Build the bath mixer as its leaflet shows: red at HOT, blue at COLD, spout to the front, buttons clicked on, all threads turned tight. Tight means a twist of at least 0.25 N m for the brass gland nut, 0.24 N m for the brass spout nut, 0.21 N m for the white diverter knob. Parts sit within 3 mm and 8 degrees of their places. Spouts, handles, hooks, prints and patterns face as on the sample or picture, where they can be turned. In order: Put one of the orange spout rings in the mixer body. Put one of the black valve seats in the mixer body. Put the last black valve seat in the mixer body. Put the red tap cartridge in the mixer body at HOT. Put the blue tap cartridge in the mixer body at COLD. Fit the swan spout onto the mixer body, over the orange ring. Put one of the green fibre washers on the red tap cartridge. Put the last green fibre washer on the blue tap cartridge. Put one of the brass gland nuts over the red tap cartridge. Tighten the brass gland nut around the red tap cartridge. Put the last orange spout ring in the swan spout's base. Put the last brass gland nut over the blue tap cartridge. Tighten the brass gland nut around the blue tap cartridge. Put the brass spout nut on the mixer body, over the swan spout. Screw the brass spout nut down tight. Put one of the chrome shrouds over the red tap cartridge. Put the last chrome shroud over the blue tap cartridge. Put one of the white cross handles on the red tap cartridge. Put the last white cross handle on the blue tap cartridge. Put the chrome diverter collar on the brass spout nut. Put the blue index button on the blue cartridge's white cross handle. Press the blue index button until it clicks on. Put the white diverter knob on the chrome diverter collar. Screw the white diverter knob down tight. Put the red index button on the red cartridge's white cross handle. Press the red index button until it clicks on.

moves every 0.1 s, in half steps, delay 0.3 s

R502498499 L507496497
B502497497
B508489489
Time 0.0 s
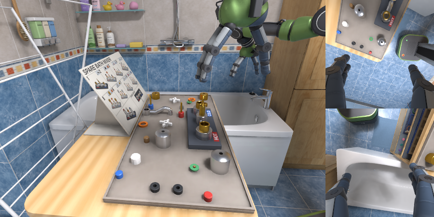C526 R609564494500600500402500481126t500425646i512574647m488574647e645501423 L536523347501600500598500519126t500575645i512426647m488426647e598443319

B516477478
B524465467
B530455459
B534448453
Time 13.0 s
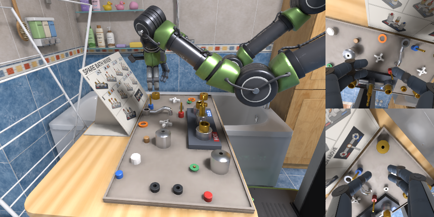C526 R493567482500600500575500566035t500473645i512526647m488526647e581549472 L487556418500600500498500600047t500533629i512469631m488469631e560536372

R504498499 L475578501498500501500
R504498499 L489558498
L497536497
L501518497
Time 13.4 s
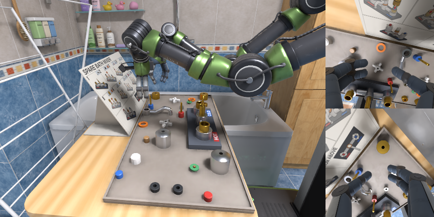C526 R493567482500600500575500566035t500473645i512526647m488526647e581549472 L478568419501600497499503600047t500533629i512469631m488469631e556531373

hold
hold
hold
hold
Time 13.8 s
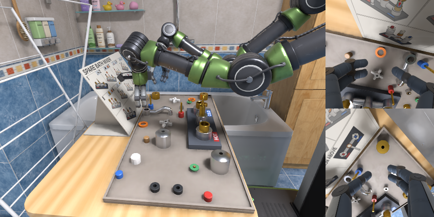C526 R493567482500600500575500566035t500473645i512526647m488526647e581549472 L477574419501600497499503600047t500533629i512469631m488469631e557532372

L500510500501494502500
L498526501501488502500
L496552501501484502500
L496570501500484500500
L498570501500488500500
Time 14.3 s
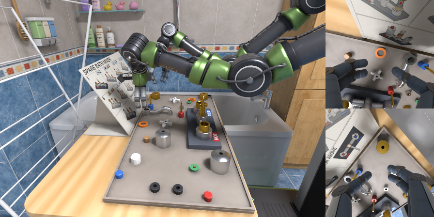C526 R493567482500600500575500566035t500473645i512526647m488526647e581549472 L477575420500600497496503600047t500533629i512469631m488469631e557533372

L500558500
hold
L501516497
hold
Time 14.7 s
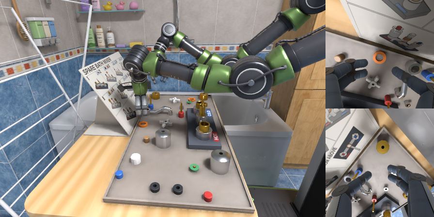C526 R493567482500600500575500566035t500473645i512526647m488526647e581549472 L476585420501600497489503599047t500533629i512469631m488469631e558534372

hold
hold
L504512499
L504526499
